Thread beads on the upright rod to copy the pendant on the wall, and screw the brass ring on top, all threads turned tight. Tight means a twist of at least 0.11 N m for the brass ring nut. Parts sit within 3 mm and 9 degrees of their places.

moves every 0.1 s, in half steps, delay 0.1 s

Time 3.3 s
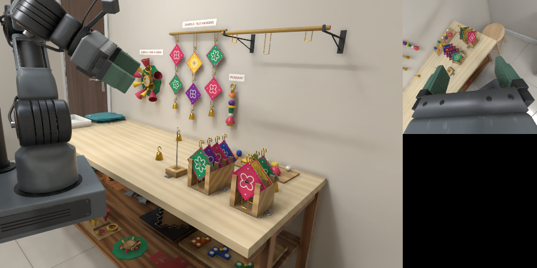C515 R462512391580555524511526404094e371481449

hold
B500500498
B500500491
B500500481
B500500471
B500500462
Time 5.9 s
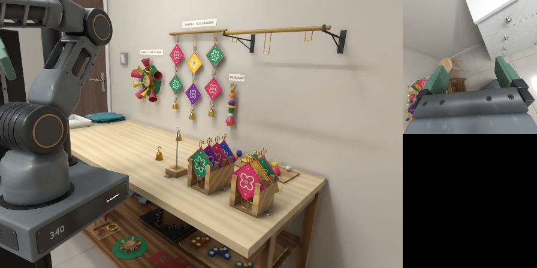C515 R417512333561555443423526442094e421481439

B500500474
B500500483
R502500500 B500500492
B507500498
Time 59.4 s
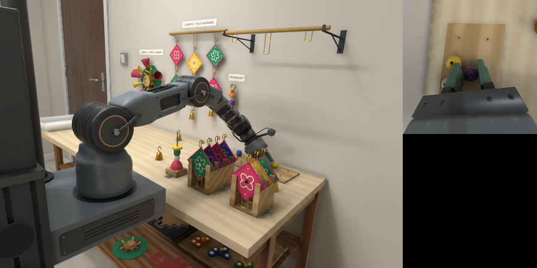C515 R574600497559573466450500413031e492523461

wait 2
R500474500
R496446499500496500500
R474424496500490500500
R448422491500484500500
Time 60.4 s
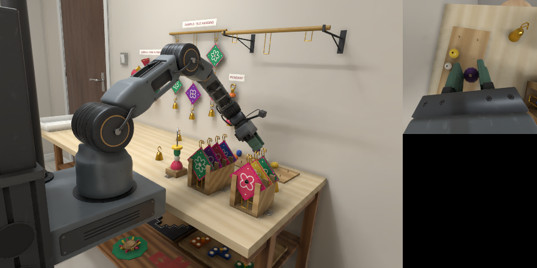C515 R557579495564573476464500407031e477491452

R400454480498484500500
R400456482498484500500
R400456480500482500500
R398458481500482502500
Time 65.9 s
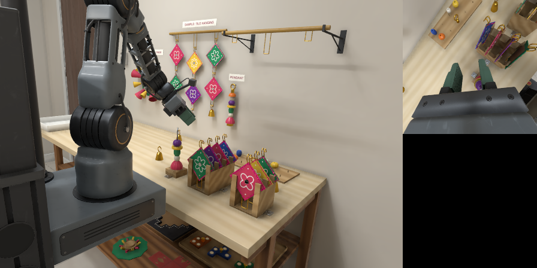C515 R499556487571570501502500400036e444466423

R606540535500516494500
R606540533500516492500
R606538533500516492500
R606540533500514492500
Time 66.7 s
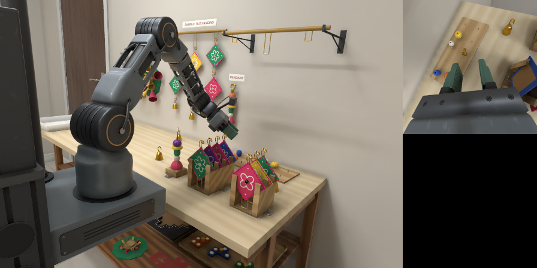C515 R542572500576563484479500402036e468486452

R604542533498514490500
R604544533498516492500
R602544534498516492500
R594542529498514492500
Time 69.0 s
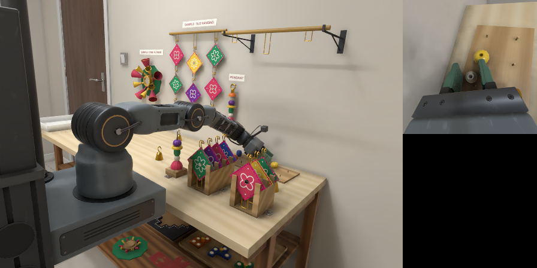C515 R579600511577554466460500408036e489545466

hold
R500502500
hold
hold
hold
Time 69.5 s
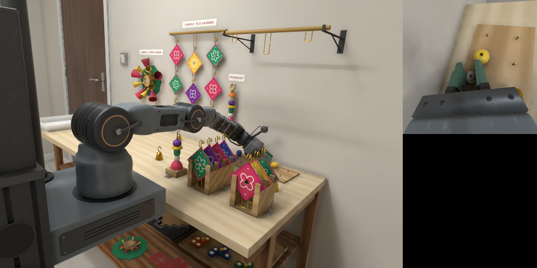C515 R579600511577554466460500408022e489546466

hold
R500476500
R496450499
R482432494502496500500
R464434489500492500500
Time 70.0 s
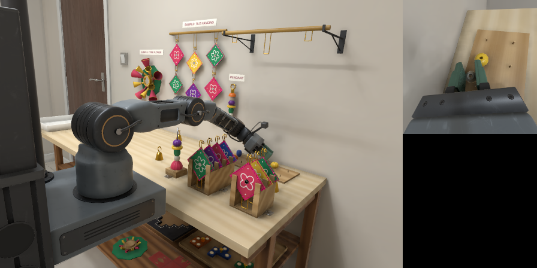C515 R577592511577554467461500408022e488533466

R446434483500490500500
R428438477500490502500
R416442470500488502500
R410446470498488500500
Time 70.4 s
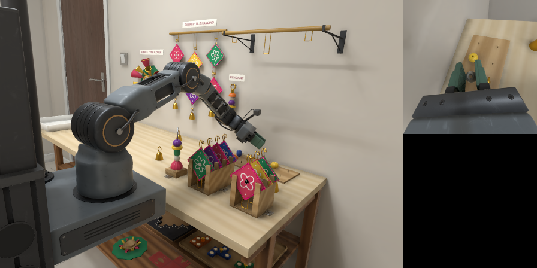C515 R564579507580554475469501405022e480506462

R410450470498490500500
R408452470498490500500
R407452468500490502500
R408454470500490502500
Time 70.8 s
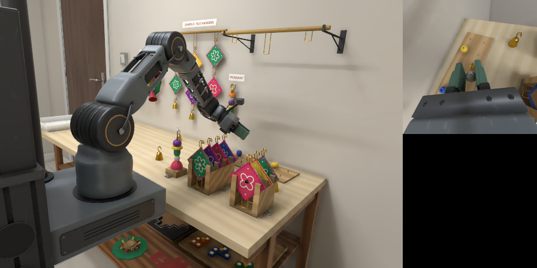C515 R547569501582554480477500403022e471491456

R408456470498490500500
R406456471498488500500
R405458469498488500500
R403460469500490500500
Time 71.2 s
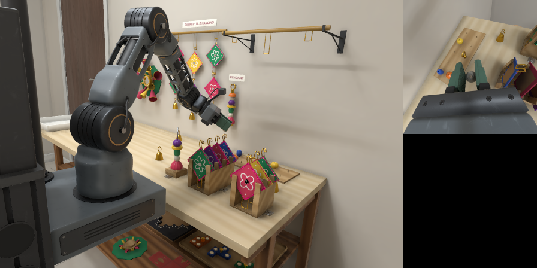C515 R525558495583554489486500401022e456474442

R403466469500490500500
R401468470498488500500
R401474470499488502500
R399480468499488502500
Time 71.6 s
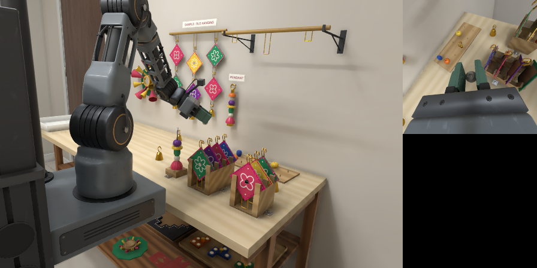C515 R504551488584554496495500400022e445467428

R399490468500488500500
R401502470500488500500
R413512475498490500500
R433518480499492502500
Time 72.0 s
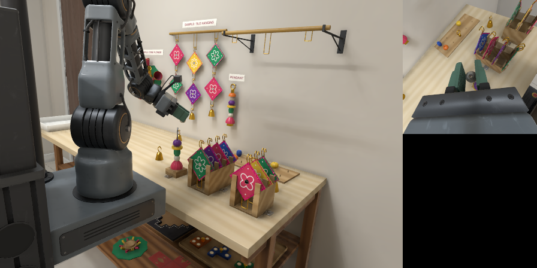C515 R484551482584554503504500400022e440465418

R458516488
R480508495
hold
hold
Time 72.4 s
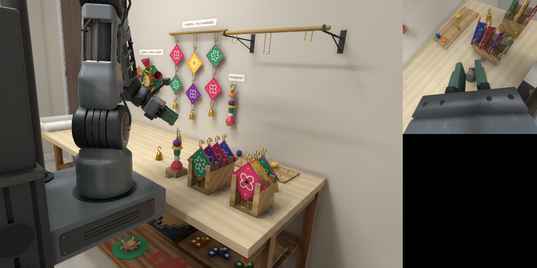C515 R478552480584555505506500400022e439464417

hold
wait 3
R518502506
R533504508
R531506508
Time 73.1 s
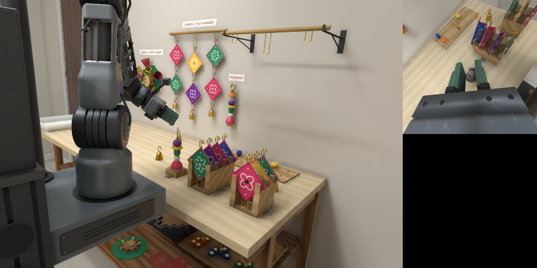C515 R481553481583555505505500400022e439465418

R517506504
R507508502
R502512500
R500512500
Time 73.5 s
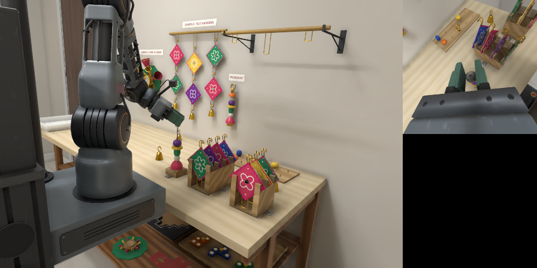C515 R484554482583555505506500400022e440465420

R500512500
hold
hold
R500500500
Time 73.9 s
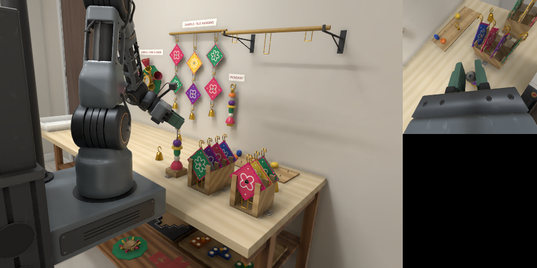C515 R484556481583555505505500400022e440465422

hold
R500504500
R500520500
R500538500
R500546500
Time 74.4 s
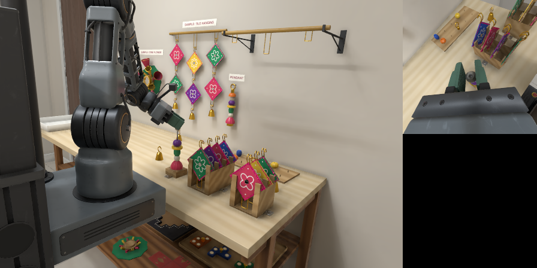C515 R484559481584555505505500400022e440466426

R500542500500500500518
R500526500
R500510500
hold
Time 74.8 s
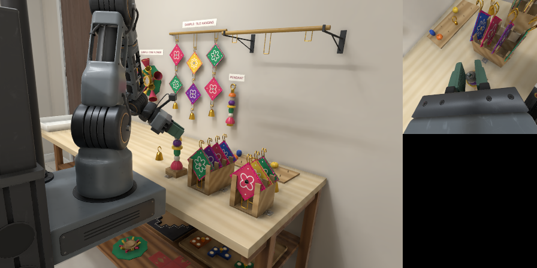C515 R484566482584555505505500400030e440468431

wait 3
R500500500
hold
hold
R496472499
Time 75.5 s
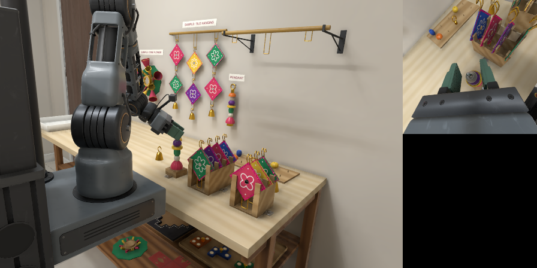C515 R484566481584555505505500400040e440468431

R492442500
R495420503
R505422513500498500508
R538458534
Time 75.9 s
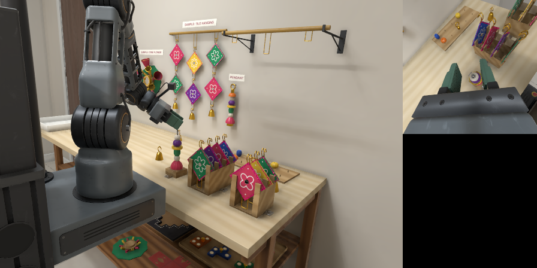C515 R483552483583555505506500400040e440465419

R572502554500498498500
R591530565
R593536565500498500500
R591538563
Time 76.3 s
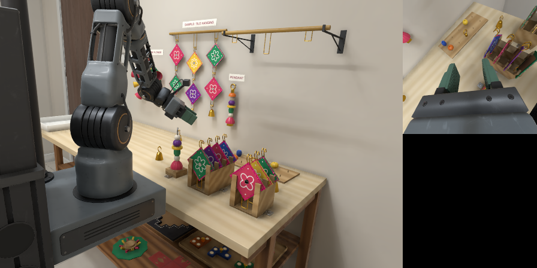C515 R500555495583555506507500400048e445468432

R591540565500498500500
R589542564
R589544564500496500500
R589546564
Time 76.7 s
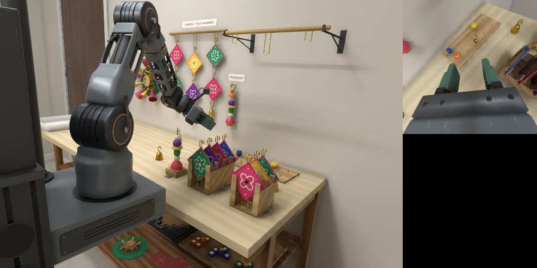C515 R516563506583555506507499400048e452474443

R588550562
R586554560502496500500
R581562558
R573572551
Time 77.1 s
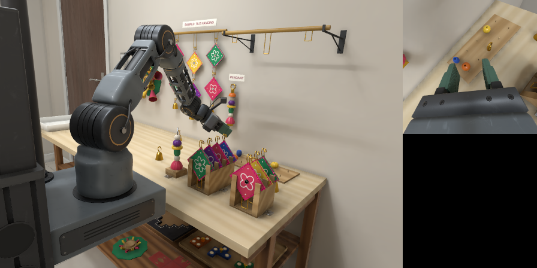C515 R536575520583556508510500400048e466491459

R561580546500498500500
R539578529
R516566512
R502540501500498500500
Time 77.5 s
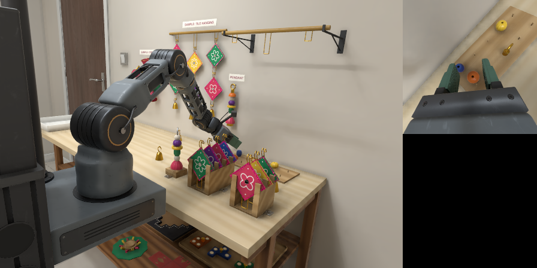C515 R545589526583556508510500401048e472503465

hold
hold
hold
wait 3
R500512502
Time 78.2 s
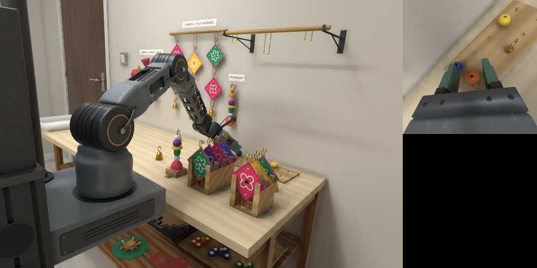C515 R545592526582556509511500401048e473506467

R503524503
R503534503
R502532501
R500524500
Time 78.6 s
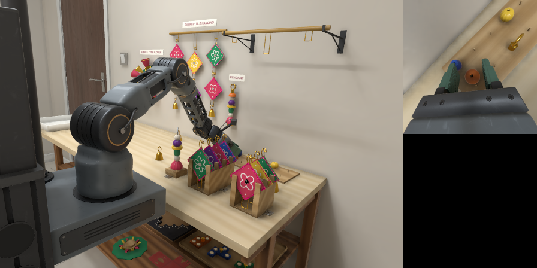C515 R545597527582556509511500401048e474509468

R500516500502500500460
R500508500500500500460
R500504500500500500460
hold
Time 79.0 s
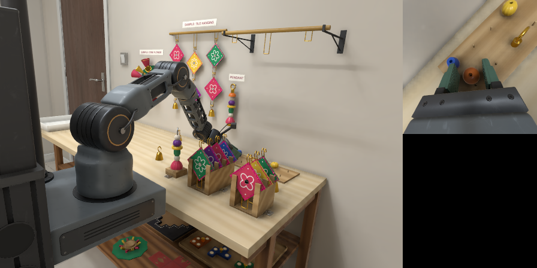C515 R545600527583556509511500401048e474512469

R500502500500500500460
R500500500500500500464
hold
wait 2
R500476500
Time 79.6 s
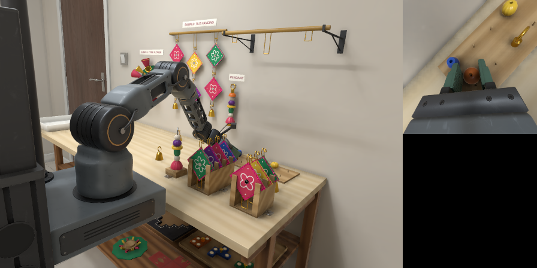C515 R545600527583556509511500401035e474512469

R497448497
R480426487
R462420473
R442424461
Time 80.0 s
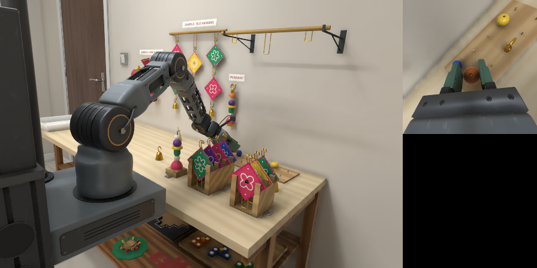C515 R542587524583556509511500401035e470501464

R432434452
R424442447
R422446446
R420448446
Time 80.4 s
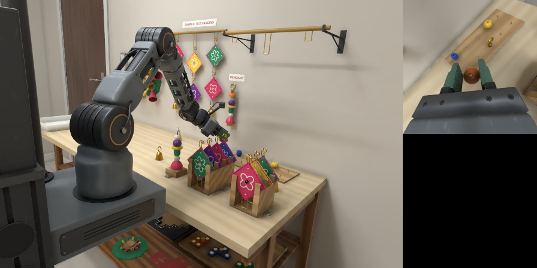C515 R528575515583555509511500401035e463488457

R420450444
R419452442
R419454442
R417458443499500502500
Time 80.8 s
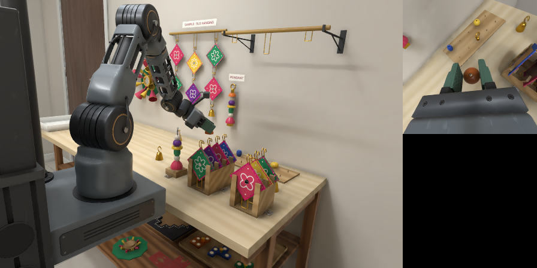C515 R512564504583555509511500401035e453476445

R415460443
R415464441
R415468441
R415476441
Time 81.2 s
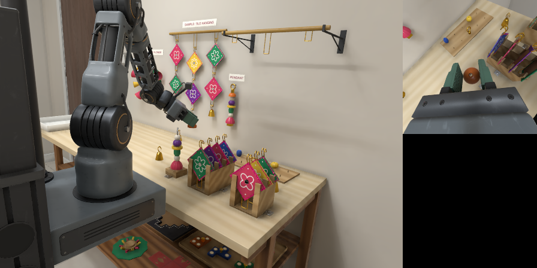C515 R494556492582556510512500401035e444468430

R417484443
R432494452
R449500464
R472502480
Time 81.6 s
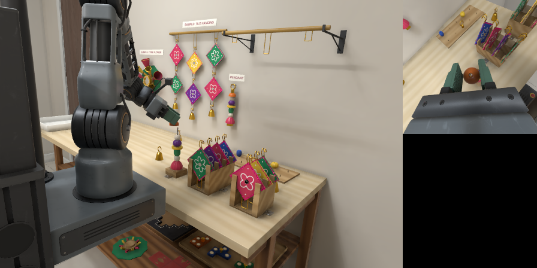C515 R478553481583556510512500401035e439464417

hold
hold
hold
hold
hold
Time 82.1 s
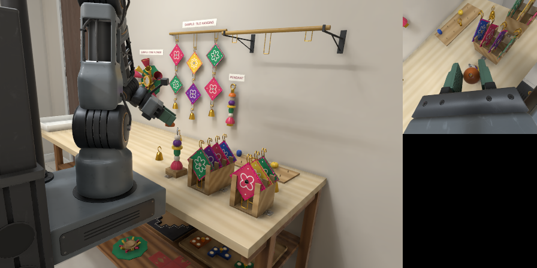C515 R476553480582556509511500401035e439464415

hold
R518502506
R535502509
R537504509
R524506506
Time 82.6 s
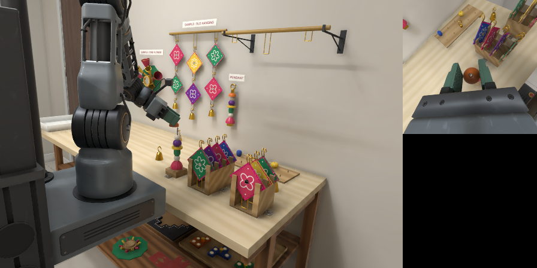C515 R481553481582556509511500401035e439464416

R511510503
R502512501
R500512498
R500512500
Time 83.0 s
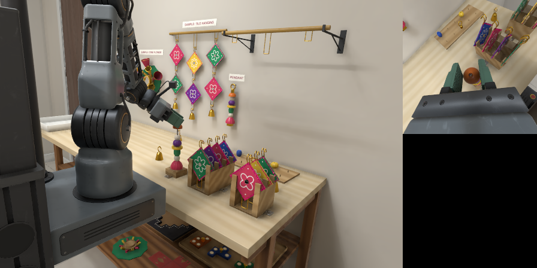C515 R483556482582556509511500401035e440465419

R500508500
hold
hold
hold
R500510500
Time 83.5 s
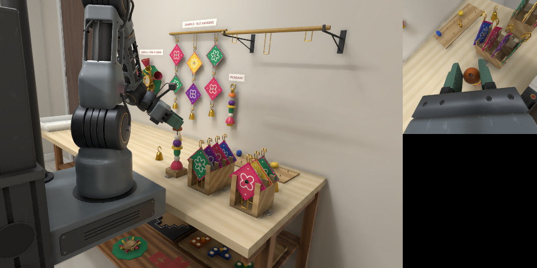C515 R483557482582556509511500401035e440465420

R500520500
R500524500
R500520500500500500517
R500512500
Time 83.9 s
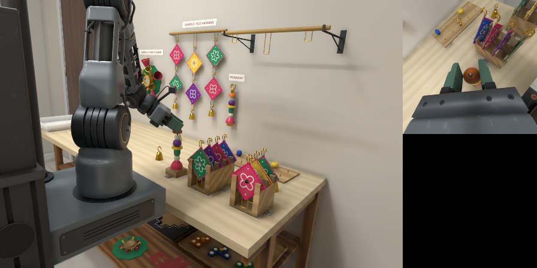C515 R483560482582556509511500401035e440466423

hold
hold
hold
hold
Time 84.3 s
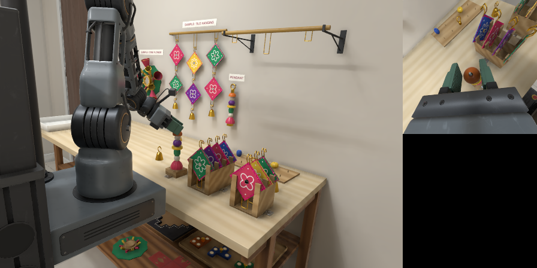C515 R483561482582556509511500401047e440466424

hold
hold
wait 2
R496474499
R494450500500500500476
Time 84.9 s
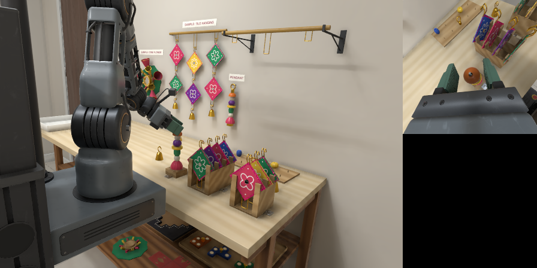C515 R483561482582556509511500401052e440466424

R509438504501494504500
R536446513502488510500
R572470523502482514500
R594496527502476514500
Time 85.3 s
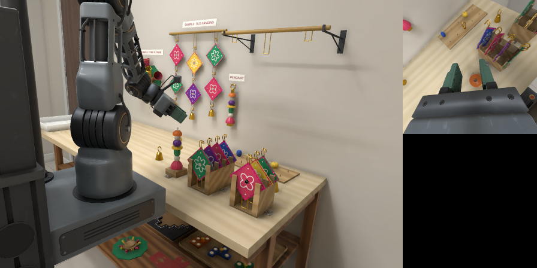C515 R487550483579560514517501401033e440464413

R605510531499470513500
R605512531499466511500
R599512530498464509500
R592514528498462507500
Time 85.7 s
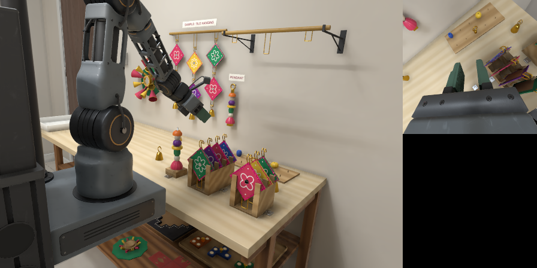C515 R511552490566568532540503408028e445465416

R585516526499462504500
R579518525499462502500
R572518523499462502500
R567520520499460502500
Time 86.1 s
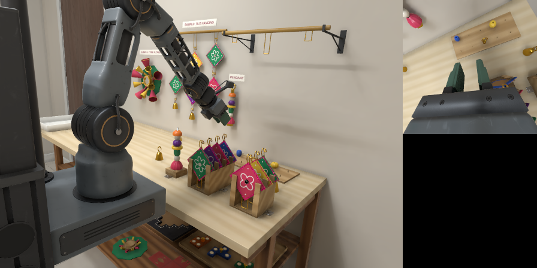C515 R528556495553570547563504423028e455467423

R563520519500460502500
R559520520502462501500
R554520519502462500500
R550522516502462500500
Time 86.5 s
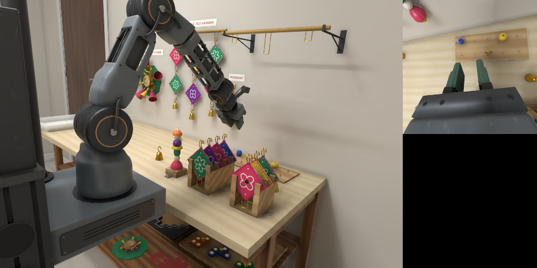C515 R540560499537570561582505444028e468473428

R545524515504462499500
R543524516503462497500
R541524514503462497500
R536526511503464497500
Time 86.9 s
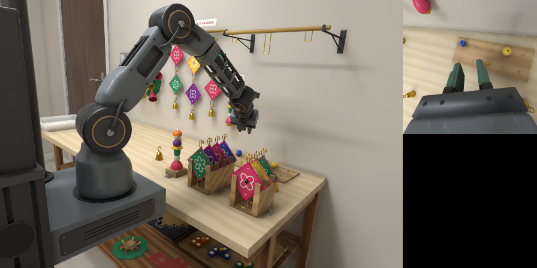C515 R549566503519569570595506469028e481481431

R534530510505464497500
R529532509505462497500
R525534508505462497500
R520536507505464497500
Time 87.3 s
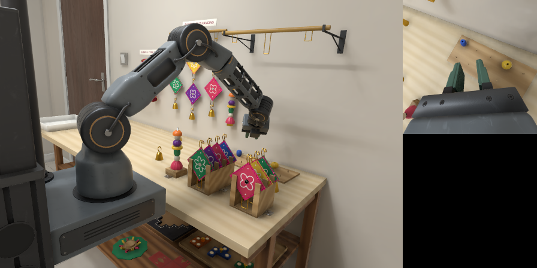C515 R555571504503566575600505492028e489489433

R518538506505464497500
R516542504505464497500
R509544502505464497500
R504544501505466497500
